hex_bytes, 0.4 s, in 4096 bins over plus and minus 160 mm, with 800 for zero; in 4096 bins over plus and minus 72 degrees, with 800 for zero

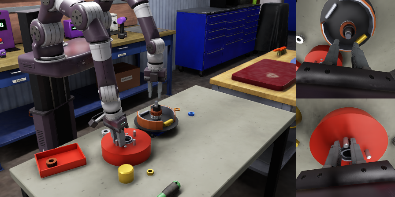R -120 597 955, 10 99 12, -72 -1 69, 25. L 28 489 1178, -1 100 0, 98 1 -19, 32. Base. Camera 668, 0 40 92, 100 1 0

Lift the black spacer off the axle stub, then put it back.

7FA801800800800800BAF8B28357FB7F17F27D0A7F800800800
